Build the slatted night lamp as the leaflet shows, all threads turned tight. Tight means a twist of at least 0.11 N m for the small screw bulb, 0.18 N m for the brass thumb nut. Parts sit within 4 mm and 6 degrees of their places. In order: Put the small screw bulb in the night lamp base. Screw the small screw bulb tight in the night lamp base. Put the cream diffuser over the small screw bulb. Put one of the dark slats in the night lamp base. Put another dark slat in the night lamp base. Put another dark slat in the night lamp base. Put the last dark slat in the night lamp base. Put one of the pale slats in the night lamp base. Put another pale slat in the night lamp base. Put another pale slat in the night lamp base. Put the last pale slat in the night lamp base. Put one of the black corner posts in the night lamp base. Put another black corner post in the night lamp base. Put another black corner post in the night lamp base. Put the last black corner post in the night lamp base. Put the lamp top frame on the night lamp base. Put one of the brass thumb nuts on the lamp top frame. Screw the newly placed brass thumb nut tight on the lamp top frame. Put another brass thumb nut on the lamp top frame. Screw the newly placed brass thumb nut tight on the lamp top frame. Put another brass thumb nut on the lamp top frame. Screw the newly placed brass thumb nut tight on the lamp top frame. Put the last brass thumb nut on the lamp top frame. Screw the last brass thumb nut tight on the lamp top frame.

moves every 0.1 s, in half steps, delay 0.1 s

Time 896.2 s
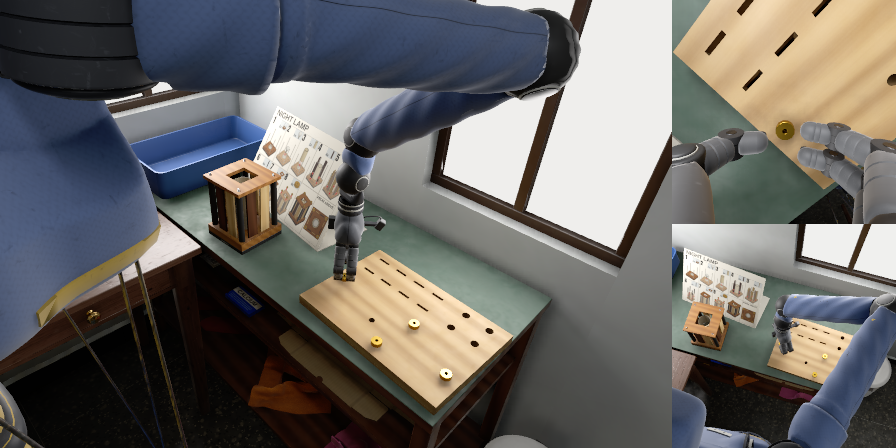C534 R517700491500600500491500400032t500471659i515526660m485526660e569546425

hold
hold
R497514500
R497530500
R497536500
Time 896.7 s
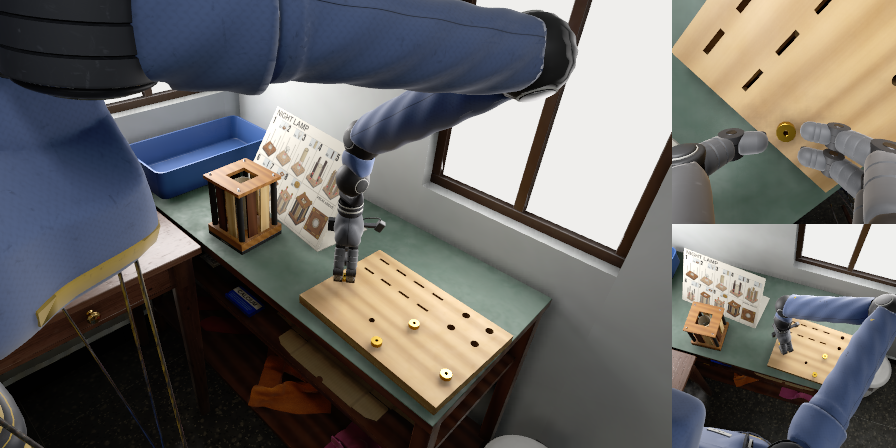C534 R517703492500600500491500400032t500472659i515526660m485526660e569547425

R499528502
R498516499
hold
hold
hold
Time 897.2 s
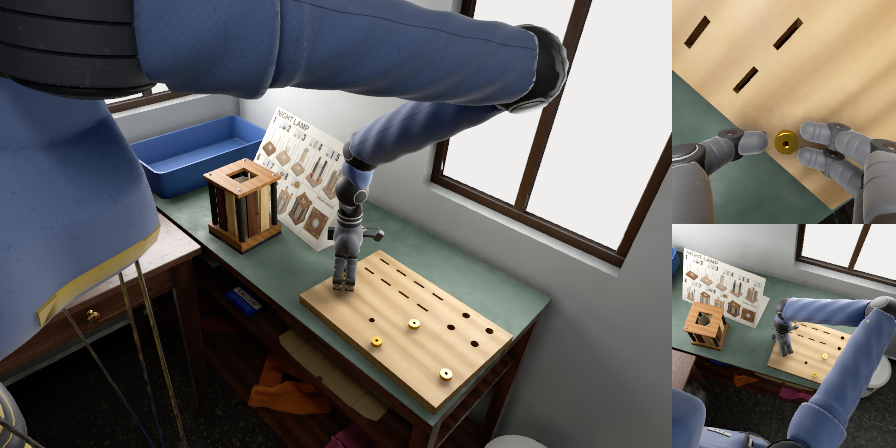C534 R517709492500600500491500400032t500472659i515526660m485526660e568552426

Rt500505500i500495500m500495500
hold
Ri500495500m500495500
Rt500503500i500495500m500495500
Rt500503500i500495500m500495500
Rt500503500i500495500m500495500
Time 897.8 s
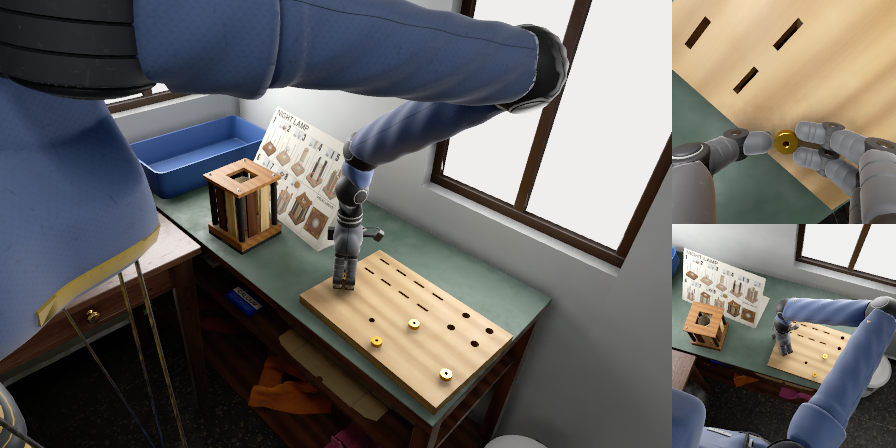C534 R517709492500600500491500400020t500477659i515520660m485520660e568552426

Rt500499500i500495500m500499500
Rt500501498i500499499m500499499
Rt500504497i500498498m500497498
Rt500507497i500497498m500496498
R497490500t500504499i500498499m500497499
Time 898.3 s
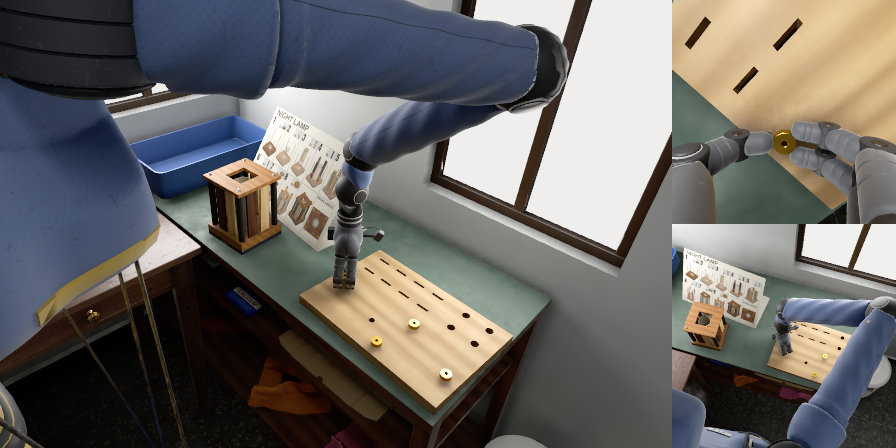C534 R517709492500600500491500400017t500478658i515517660m485518660e568552426

R498480499t500505499i500496499m500496499
R498472499m500495498
R498474499t500505498i500495498
R497482500m500494498
R497490500
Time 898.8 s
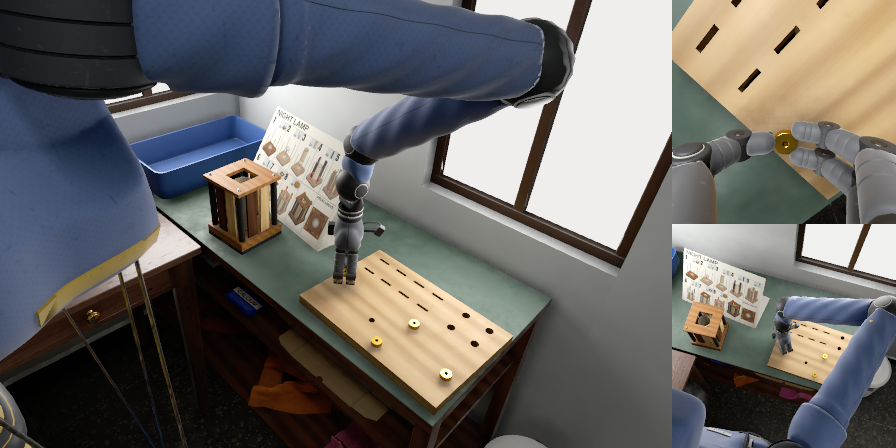C534 R517704492500600500491500400015t500479658i515517660m485517660e569549425

Rt500506498i500495498
hold
hold
R497470500t500506497
R497436500
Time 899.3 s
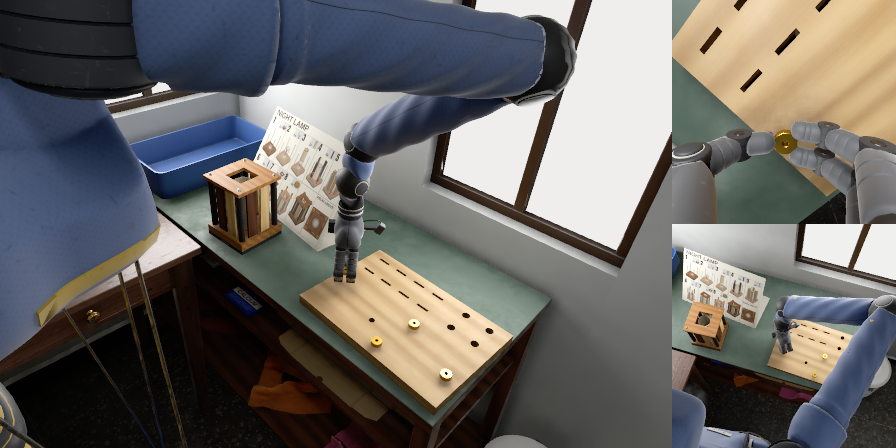C534 R517703492500600500491500400015t500479659i515517660m485517660e570547425

R493400502t500507497i500494497m500494497e512436492
R484382507500496500500
R461386521497480500500
R435408536497458500500
R409432551498438499500e458448580
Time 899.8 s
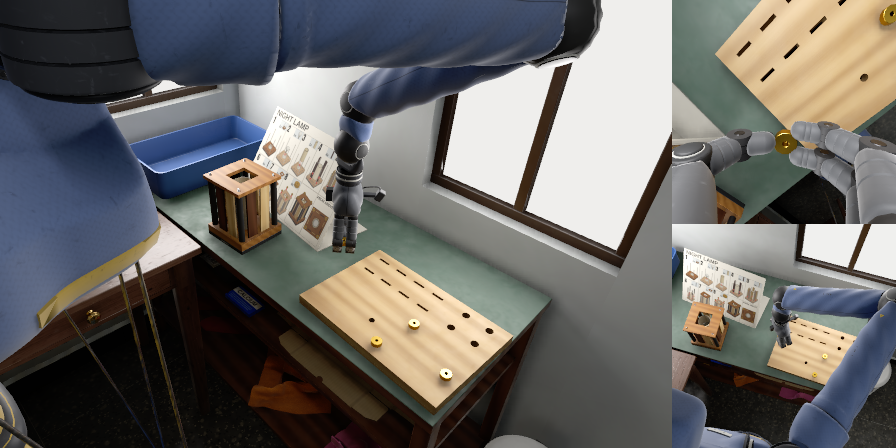C534 R511676495500600501501501400015t500479659i515516660m485517660e570530428

R393450561498424499500e441460602
R386462566497420500500e431468605
R384468564499422502500e427470601
R384470561500422500500e418476599
R383464566502422501500e415468593
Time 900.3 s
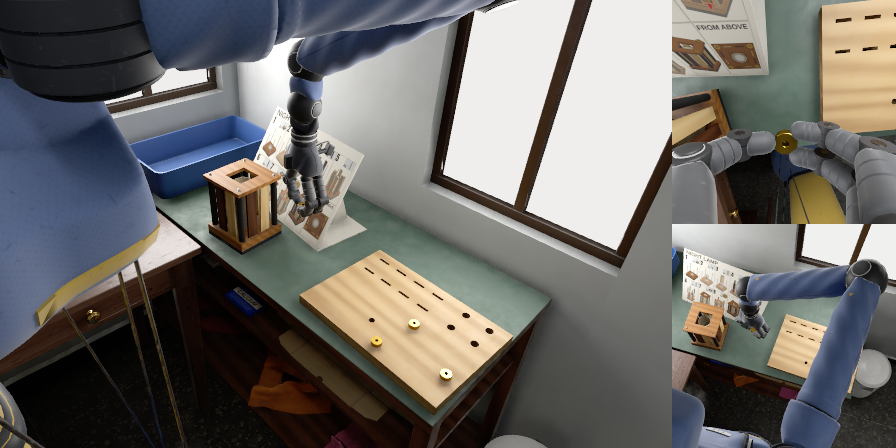C534 R486666510500600499561500421015t500479659i515516660m485517660e554522451

R384470564502422501500e408472589
R382468567502420501500
R383470566500422500500
R383470566500422500500
R386474563502422501500
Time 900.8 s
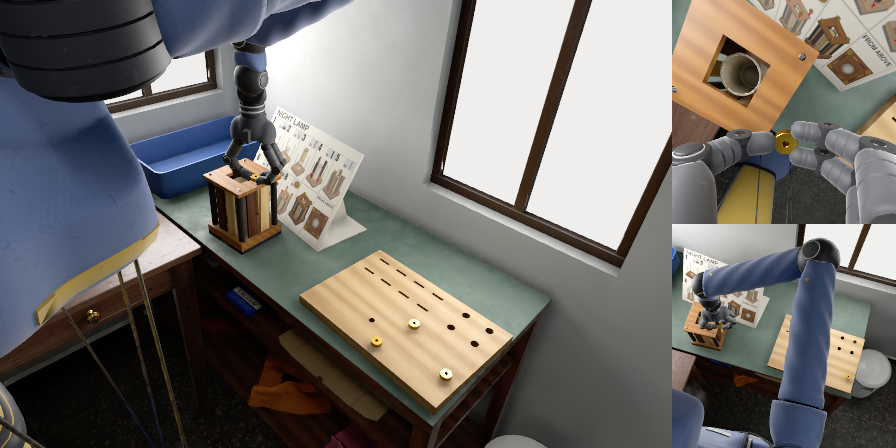C534 R454658529500600499599500484015t500479659i515516660m485517660e528512476

R390482561502422501500e387472561
R402506553502430501500e392492555
R421528543503446500500
R452542525502470501500
R478542510
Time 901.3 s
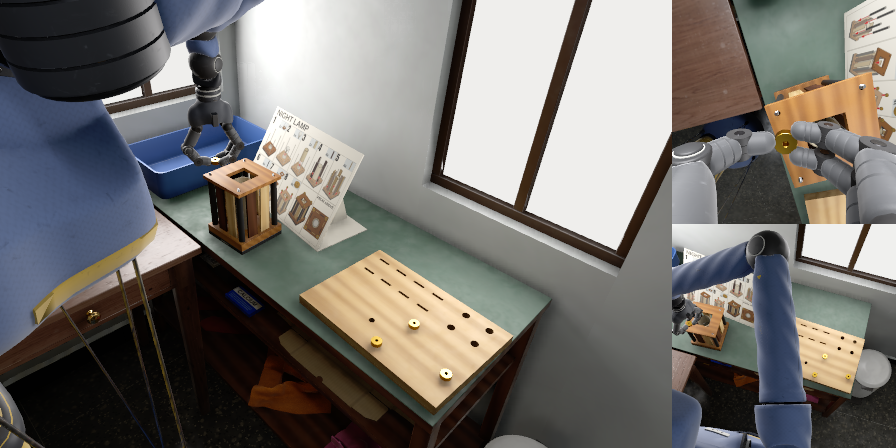C534 R427658544500600499587500548015t500479659i515516660m485517660e499508492

R496526502
hold
hold
hold
R497498497501500498500
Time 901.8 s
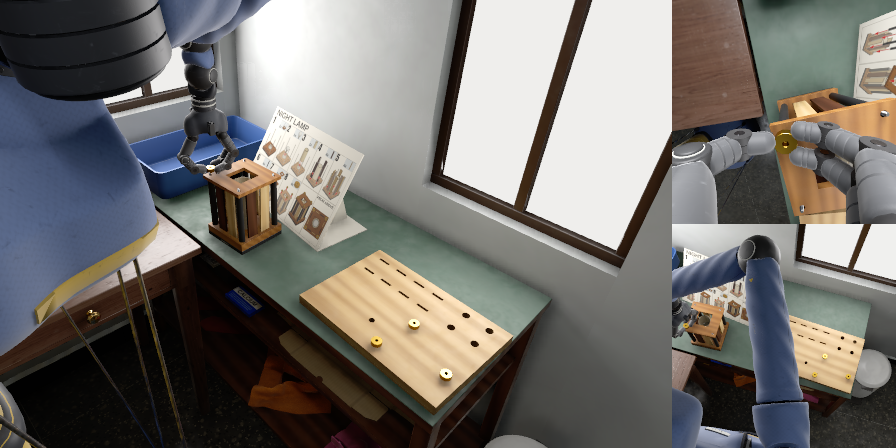C534 R424664546500600499585501552015t500479659i515516660m485517660e495513494

hold
hold
R498500499t500505498i500495498
R497500497500502500500i500496498m500495497
R497500497500504500500t500504498
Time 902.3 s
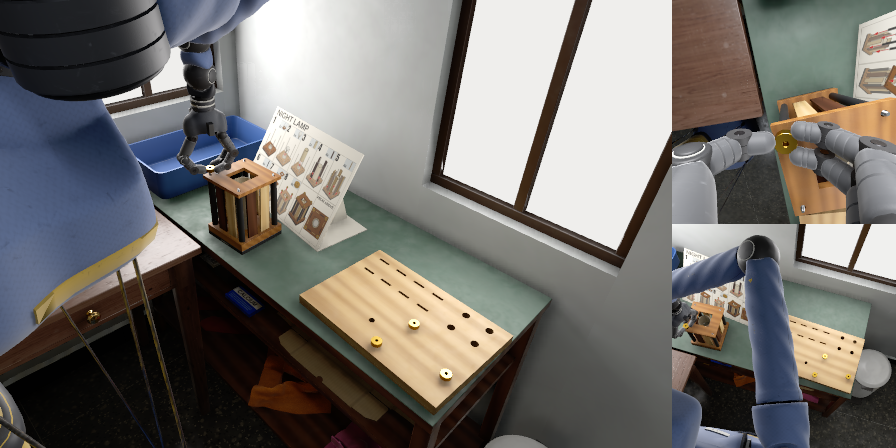C534 R424664546500600500585500552015t500479659i515516660m485517660e495513494

R498500499500520500500m500495498
R498502499500544500500
R498502499500560500500m500496498
R498502499500566500500
R498500499500566500500
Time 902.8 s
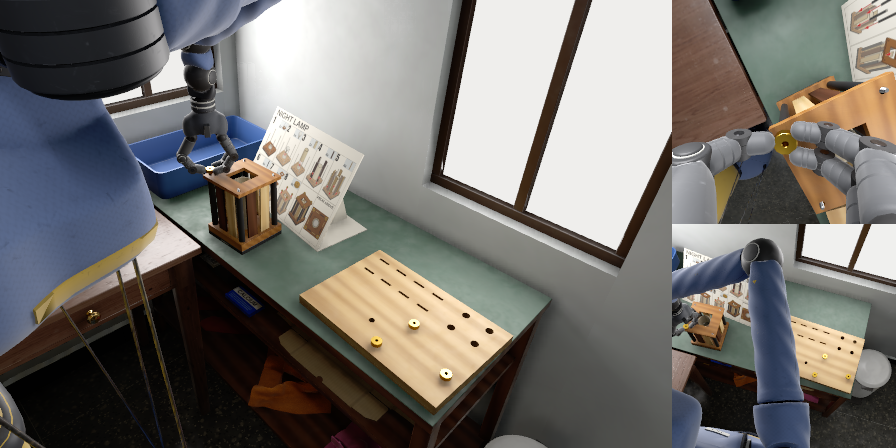C534 R424665546500600500597500525015t500479659i515516660m485517660e498518493

R497500500500568500500i500497499
R497500500498566499500t500504499
R498502499498566499500
R497502500501566498500
R498500499501566498500
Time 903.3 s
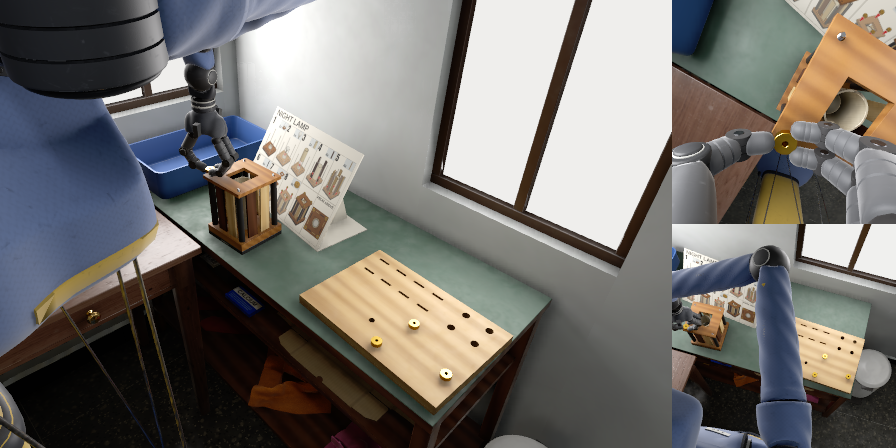C534 R424665546500600500591500458015t500479659i515516660m485517659e504528491

R498500499498566499500
R497502500500566500500
R497502500500566500500
R498500499500566500500
R498500499498564499500
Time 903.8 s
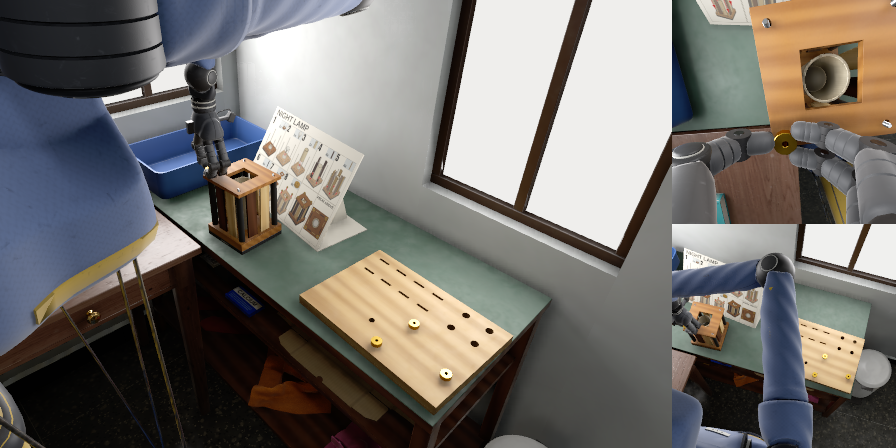C534 R424665546500600500549500413015t500479659i515516660m485517659e507537489

R498502499498564499500
R496502499500566500500
R498500499500566500500
R498500499498566499500
R498500499498566499500
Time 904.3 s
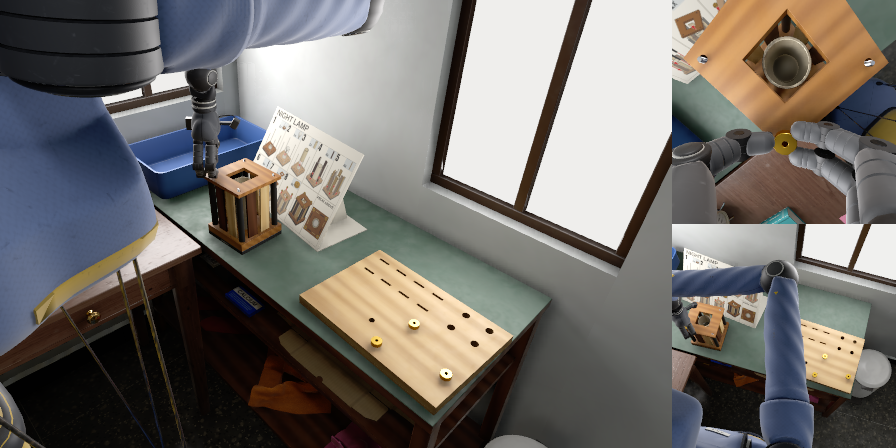C534 R425665546499600500489500401015t500479659i515516660m485517659e509545487

R497502500501566498500
R498502499501566498500
R498500499498566499500
R498498499498566499500
R498498499500566500500
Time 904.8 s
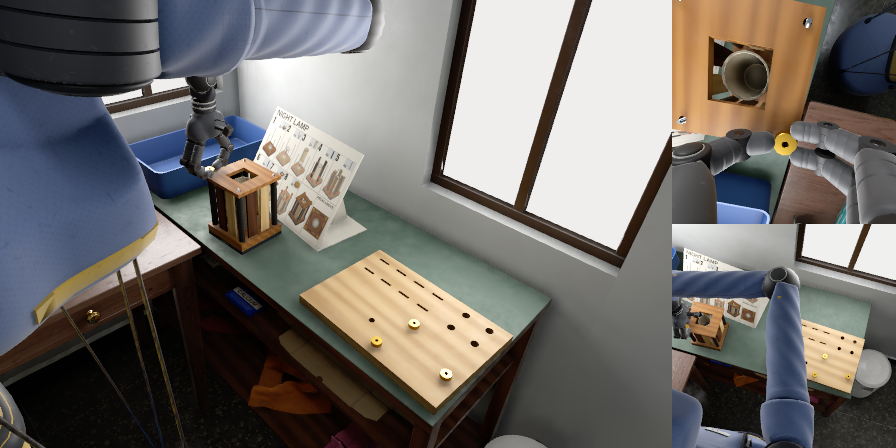C534 R424665546500600500438500422015t500479659i515516660m485517660e509551486

R500498500500566500500
R500500500500564500500
R498500499500564500500t500503498m500494498
R500502500500564500500
R500502500500566500500
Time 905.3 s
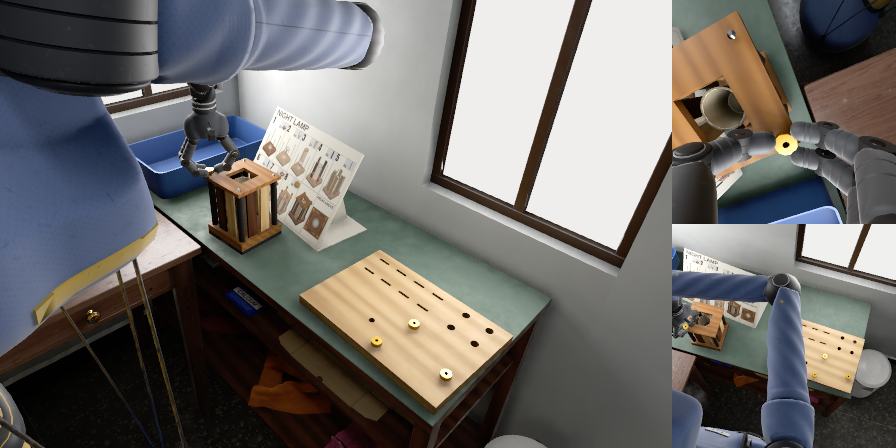C534 R424665545500600500404500473014t500480659i515516660m485518660e510558484

R500500500498566499500
R500500500498566499500
R500502500500566500500
R500502500500566500500
R500500500500564500500
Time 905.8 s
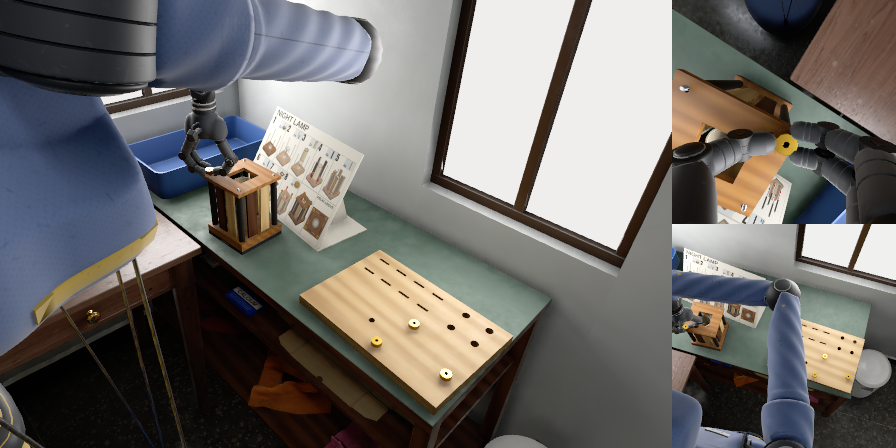C534 R424666545500600500406500535014t500480658i515516659m485517660e510564482

R500500500500564500500
R500500500498566499500
R500500500498566499500
R500502500500566500500
R500500500500566500500
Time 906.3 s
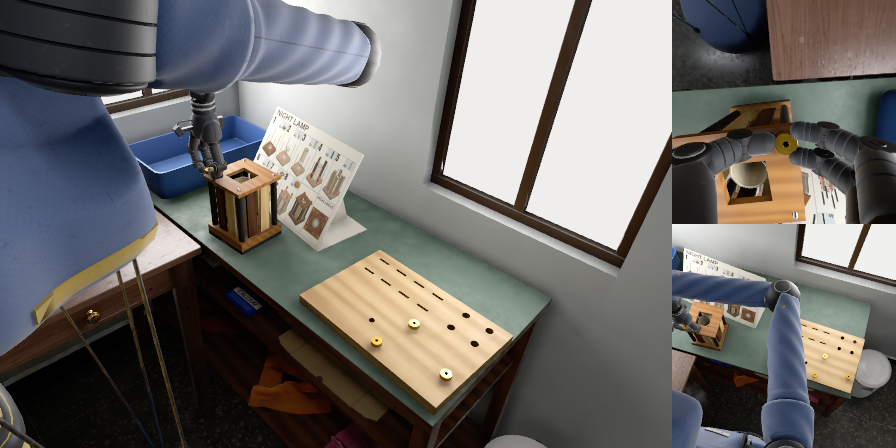C534 R424666545500600500444500583013t500480658i515516659m485516660e509565483

R502500501500564500500
R502502501500566500500
R500500500500566500500
R500500500500564500500
R500502500500558500500
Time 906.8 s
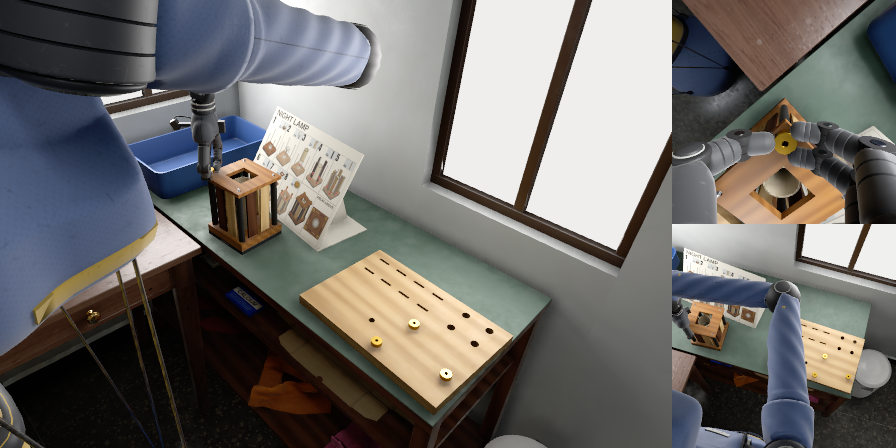C534 R424666545500600500509500600013t500479658i515516659m485515659e509566482

R501500498500532500500
R501500498
hold
hold
R500494500500500500500e502486504
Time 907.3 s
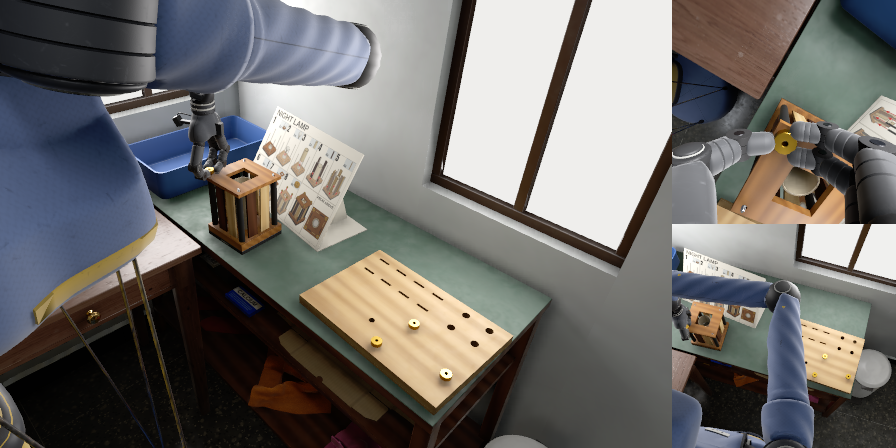C534 R424666545500600500529500596013t500479658i515515659m485515659e509566482

R501492498e502474507
R503492500
hold
hold
R498494499500496500500t500503499i500498499m500500499e498486506
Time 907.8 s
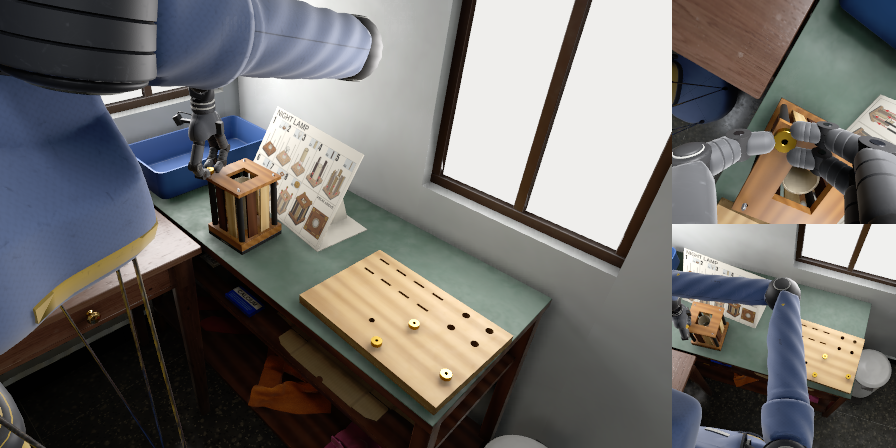C534 R424665545500600500530500595014t500479659i515516660m485514659e510562483

R497492500500490500500t500501500i500499500m500500499e499468510
R497492500500464500500t500499500i500501500m500501500
R497492500500436500500t500498499i500502499m500502500
R497494500500416500500t500497499i500503499m500503500
R497496500500406500500t500496500i500504500m500505500
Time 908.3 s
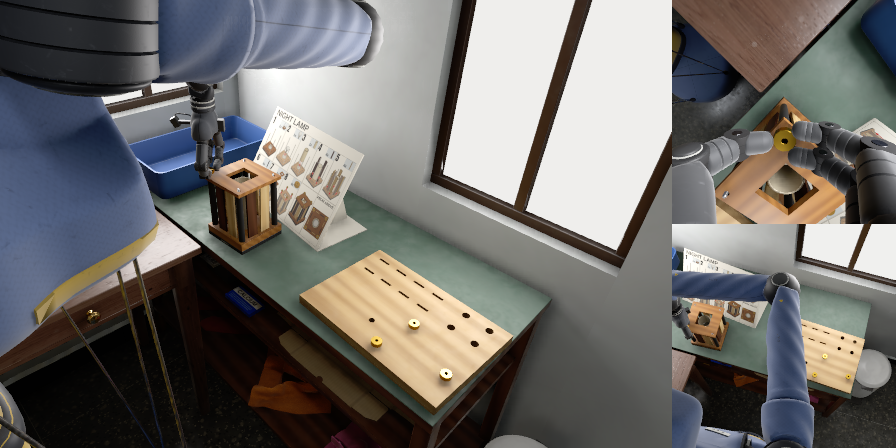C534 R424664546500600500497500600018t500476659i515518660m485516659e509557485

R497498497500400500500t500494499i500507500m500510500
R497498497500400500500t500498500m500508501e499466507
R498498499500402500500
R497496500500402500500t500501500
R497498500500400500500e491462511
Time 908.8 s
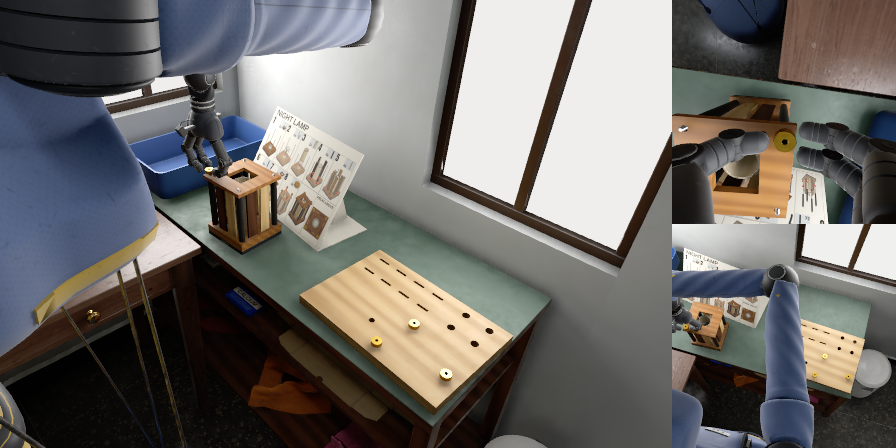C534 R424664546500600500413500549030t500473659i515525660m485525660e508546487

R497498500500404500500
R497496500500404500500
R497498497500402500500e489462509
R498498499500402500500
R498498499500402500500
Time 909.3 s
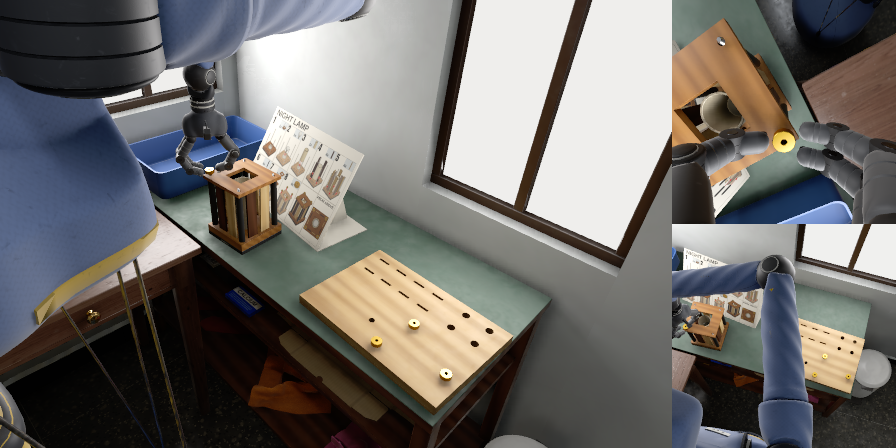C534 R424665546500600500409500459030t500473659i515525660m485525660e505535490

R497496497500400500500e484458510
R497498497500398500500
R497498500500396500500e478454510
R497498500500398500500
R498496499500398500500e474452509
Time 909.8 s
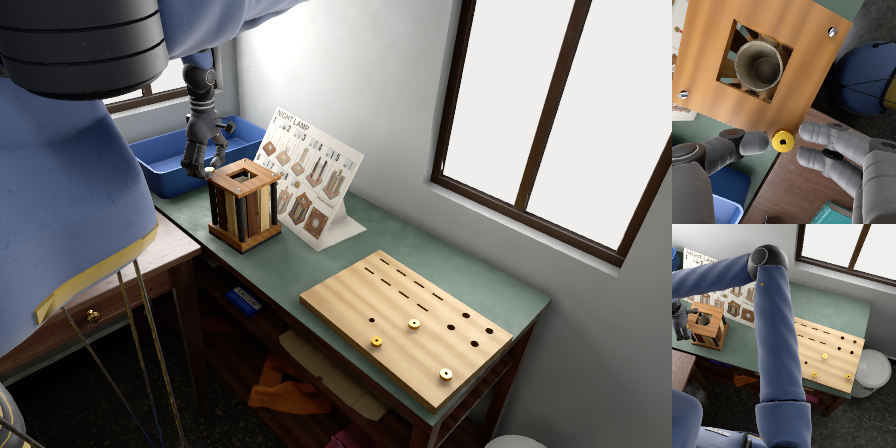C534 R424665546501600500473500404030t500473659i515525660m485525660e501525492

R498496499500398500500
R498496499502398501500
R497498497500398503500e471452507
R498498499500398500500
R497498500500400500500
